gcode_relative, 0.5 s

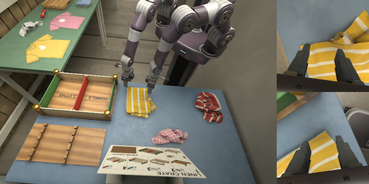R 463 -109 876, 0 0 -100, -90 -43 0, 50. L 375 47 888, 1 1 -100, 87 48 1, 50. Base. Camera 831 353 1644, -41 -38 -83, -74 67 6

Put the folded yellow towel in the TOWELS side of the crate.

T1 G91 G1 X-5.2 Y-1.7 Z-6.1 A0.1 B0.2 C15.7 S50.2
T2 G91 G1 X-20.5 Y-37.3 Z-15.5 A0.0 B0.4 C12.7 S49.6
